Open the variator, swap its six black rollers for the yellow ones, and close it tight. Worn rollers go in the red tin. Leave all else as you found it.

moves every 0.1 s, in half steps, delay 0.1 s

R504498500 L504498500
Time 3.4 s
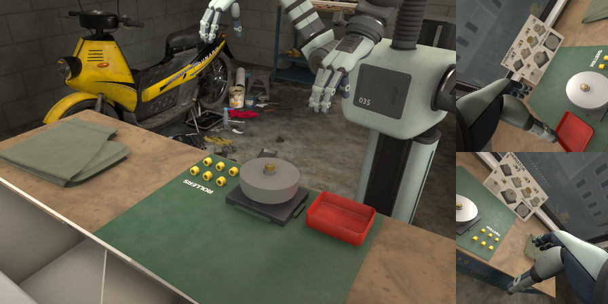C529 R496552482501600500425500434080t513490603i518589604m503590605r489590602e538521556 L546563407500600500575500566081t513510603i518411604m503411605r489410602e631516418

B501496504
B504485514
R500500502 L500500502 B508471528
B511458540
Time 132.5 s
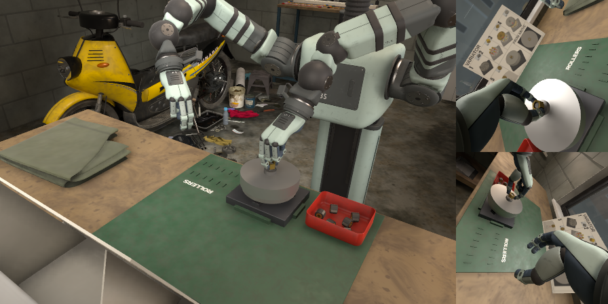C529 R472593444499600501535501406045t512510604i520568605m505568605r492534555e479537535 L522604419499600500579501562006t514473604i513446605m506462553r491464547e604524434

L504500504500500500500t499502500i500500499
L512500507
L519496515t499504500i500498500
L513496523t500507500i501496500m500501503r500501502
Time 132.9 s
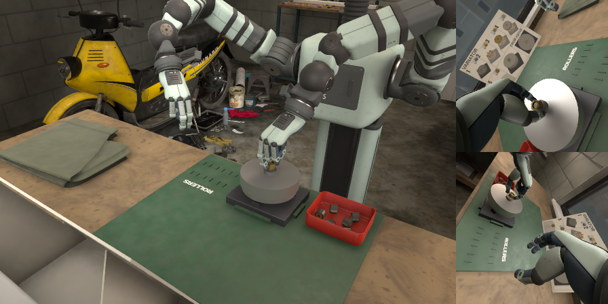C529 R471593445500600501534501406045t512510604i520568605m505568605r492534555e479537535 L523605419499600500580500560010t513475605i512443605m506462553r491464547e606524433

L505498528i501499500m500500505r500501504
L505500528r500501504
L511498521i501505500m499500505r500501505
L518498509i501506500m499500504r500501504
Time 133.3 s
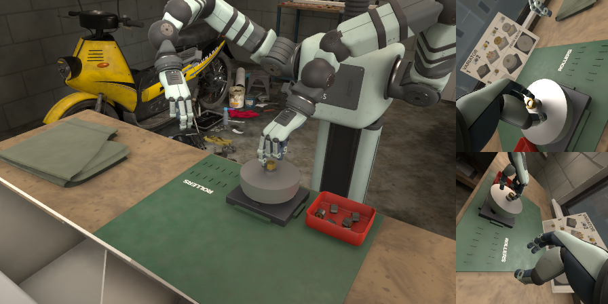C529 R471593445500600501535501406045t512510604i520568605m505568605r492534555e479537535 L524604424499600500580501560021t513481605i513433606m506463557r491465551e606523435

L526500497i500506499m499501504r500501504
L525500485i500504499
L523500475
L517500469i498498500
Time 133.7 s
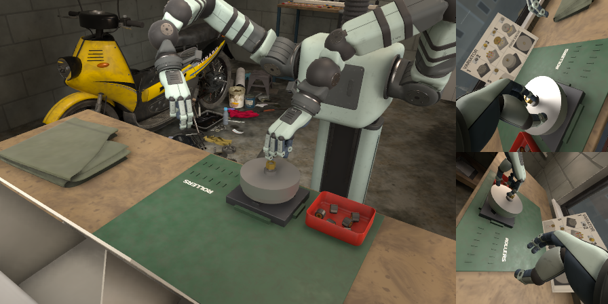C529 R471593445500600500534501406045t512510604i520568605m505568605r492534555e479537535 L527604425499600501580500560017t513482605i514442605m505463561r492466555e609522434

L507502470i498494501
L493502478i498492502
L483502489i498491502
L478500505i498491501m500500501
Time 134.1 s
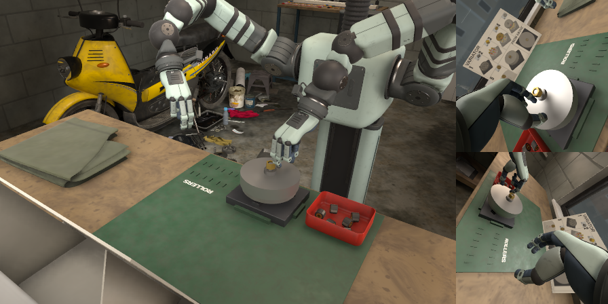C529 R472593444499600501535501406045t512510604i520568605m505568605r492534555e479537535 L529604419499600500580500560016t513482605i513444604m505464562r492466556e611523433

L479498517i499495500
L483498527
L489498529
L499498526i501504500
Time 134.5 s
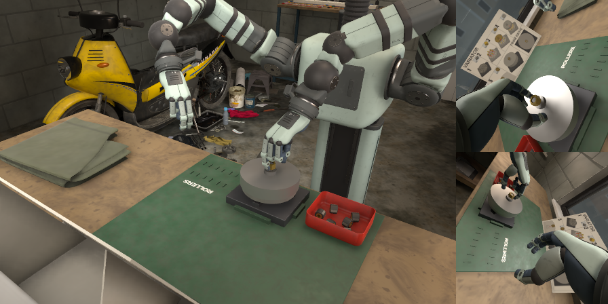C529 R471593444500600501535501406045t512510604i520568605m505568605r492534555e479537535 L525605421499600500580500561022t513482605i511432605m505464563r492466556e606523434

L509498522i502507500
L519498511i502508500
L526498497i501507500
L525500485e519506483
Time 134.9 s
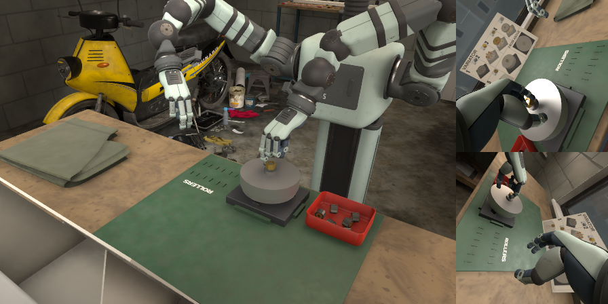C529 R471593445500600500534501406045t512510604i520568605m505568605r492534555e479537535 L525605426499600500580500560020t513482605i513435606m505464563r492466556e606522436

L525500475i499505499e519510481
L518502467
L510502467i498496500
L495502476i498492501
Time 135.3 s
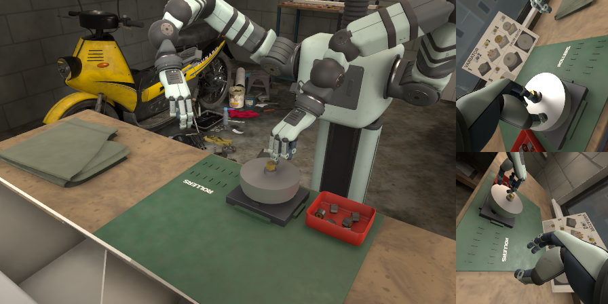C529 R472593445500600500534501406045t512510604i520568605m505568605r492534555e479537535 L529604423499600500580501560015t513482605i514447604m505464563r492466556e611523433

L483502489i498491501
L478500505i499493501
L479498517i500496501
L483498527
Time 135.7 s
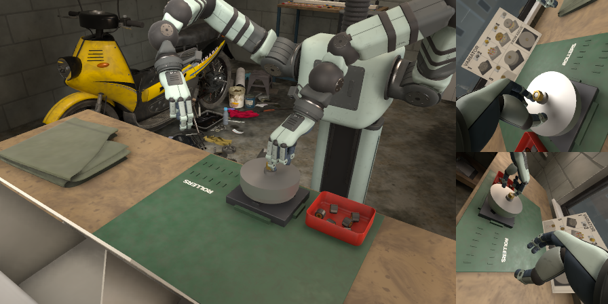C529 R471593444500600501535501406045t512510604i520568605m505568605r492534555e479537535 L527605419500600500580500561018t513482605i512439605m505464563r492466556e609524432

R502498502 L489498531
L499498528i501506500
L511498521i501507499
L520498509i501507499
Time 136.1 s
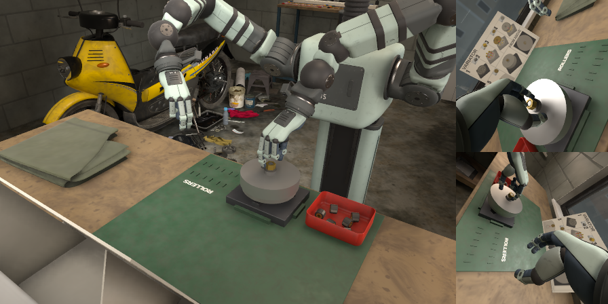C529 R471593445500600501534501406045t512510604i520568605m505568605r492534555e479537535 L524605424499600500580500560021t513482605i512434606m505464563r492466556e605523435

L524500497
L525500485i500504499
L525500475
L517500469i498498500
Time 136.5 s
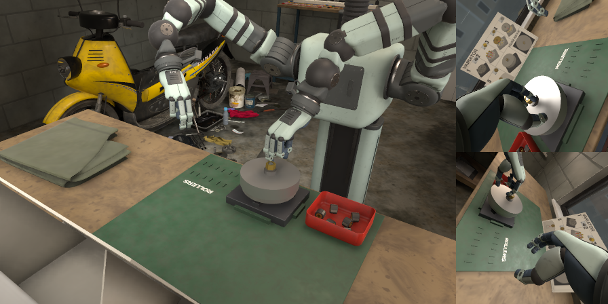C529 R471593445500600500534501406045t512510604i520568605m505568605r492534555e479537535 L527605425499600500580500560016t513482605i514443605m505464563r492466556e609522434

L507502470i498494501
L493502478i498492502
L483502489i498491502
L478502505i499491502
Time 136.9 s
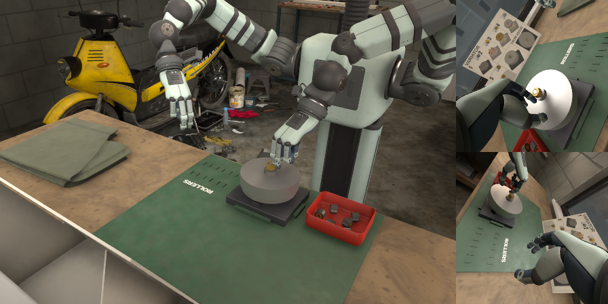C529 R472593444499600501535501406045t512510604i520568605m505568605r492534555e479537534 L529605420499600500580500560015t513482605i513445604m505464563r492466556e611523432

L477500517i499492501
L481498527i500495500
L487498531
L499498528i502504500
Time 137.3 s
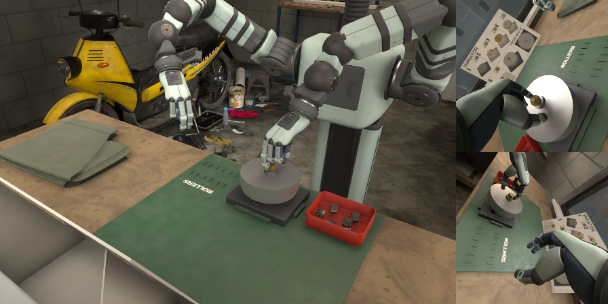C529 R471593444500600501535501406045t512510604i520568605m505568605r492534555e479537535 L525605421499600500580500561022t513482605i511432606m505464563r492466556e606524434

L511498521i502506500
L518498507i501506500
L524500497i500506499
L523500485
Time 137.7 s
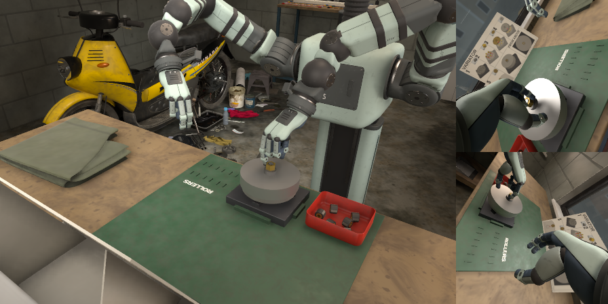C529 R471593445500600500534501406045t512510604i520568605m505568605r492534555e479537535 L525605426499600500580500560020t513482605i513436606m505464563r492466556e606522435

L523500475i499502499
L518500467i498499500
L510502467i498494501
L495504476i498492502
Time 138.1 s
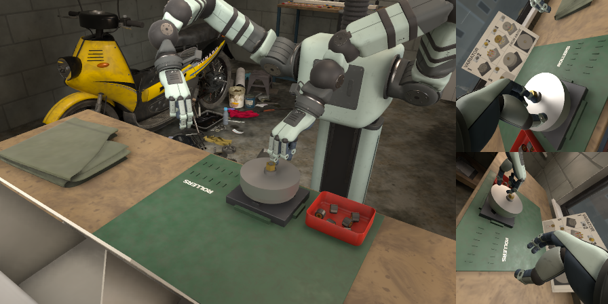C529 R471593445500600500534500406045t512510604i520568605m505568605r492534555e479537535 L529605423499600500580501560015t513482605i514446604m505464563r492466556e610523433

L483502489i498491501
L478500505i498493501
L479498515
L476498507
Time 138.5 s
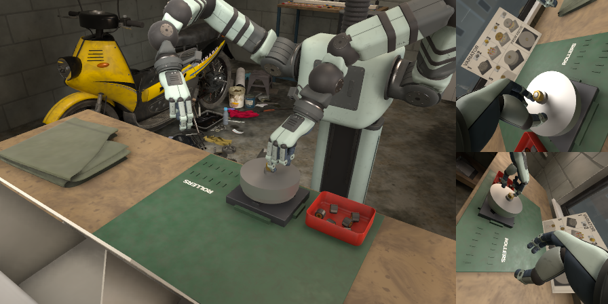C529 R471593444500600501535501406045t512510604i520568605m505568605r492534555e479537535 L527605419499600500580500561019t513482605i512438605m505464563r492466556e608524433

L478498495i501501500
L488498493i501503500
L498498496i501505499
hold
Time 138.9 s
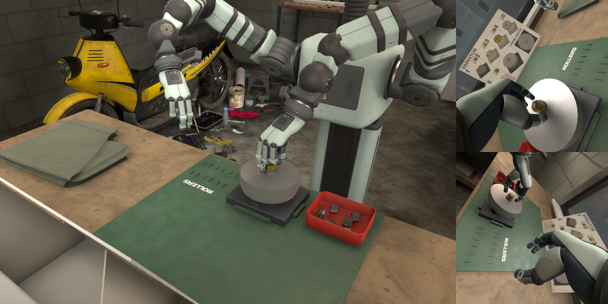C529 R471593445500600500534501406045t512510604i520568605m505568605r492534555e479537535 L522605419500600500580500560020t513482605i512435606m505464563r492466556e605524433

hold
L512498505
L519498513e512500495
L513498519e504500498
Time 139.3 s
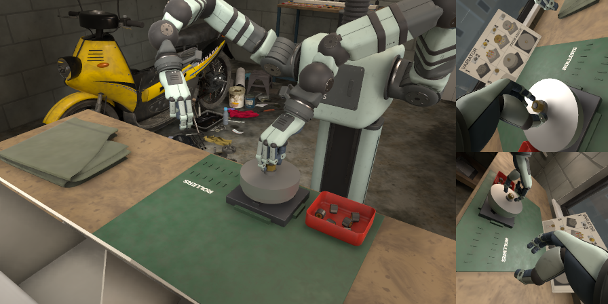C529 R471593445500600501534501406045t512510604i520568605m505568605r492534555e479537535 L523605419499600500580500560019t513482605i512439605m505464563r492466556e605524433

L503498524
L503498526i501505500
L511500521i501507500
L521500511
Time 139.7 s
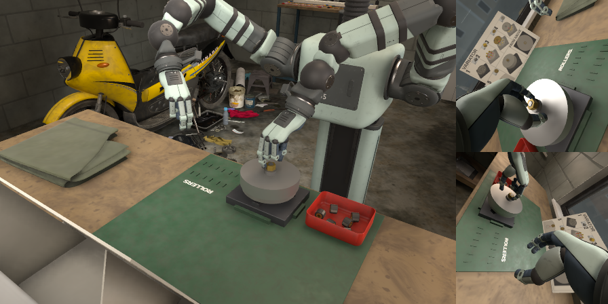C529 R471593445500600501535501406045t512510604i520568605m505568605r492534555e479537535 L524605423499600500580500560021t513482605i512435605m505464563r492466556e605523434

L526500499i501508500
L527500485i500507499
L527500475
L520500467
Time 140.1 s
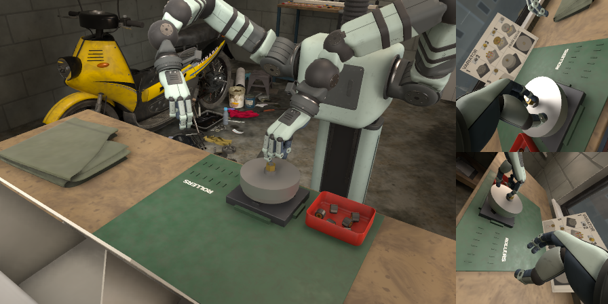C529 R471593445500600500534501406045t512510604i520568605m505568605r492534555e479537535 L527605425499600501580500559016t513482605i515443605m505464563r492466556e608523434

L507502470i498495501
L493502480i498494501
L486500495i499494501
L480498507i499495501
